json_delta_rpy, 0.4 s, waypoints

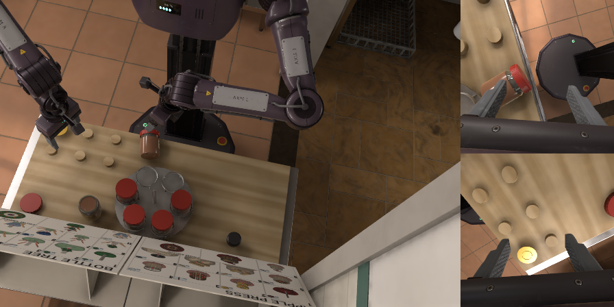R 405 -264 1032, 0 0 -100, 89 -45 0, 75. L 274 -33 1002, -12 -30 -95, -93 37 0, 83. Base. Camera 948 139 2227, -44 4 -90, -16 98 13

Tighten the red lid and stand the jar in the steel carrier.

{"right": {"position": {"x": 0.1, "y": -0.1, "z": 0.0}}, "left": {"position": {"x": 12.2, "y": -6.2, "z": -6.0}, "rotation": {"roll": 14.3, "pitch": -5.6, "yaw": -21.5}}, "base": {"forward": 0.0, "left": -0.1, "turn_left": 0.0}}
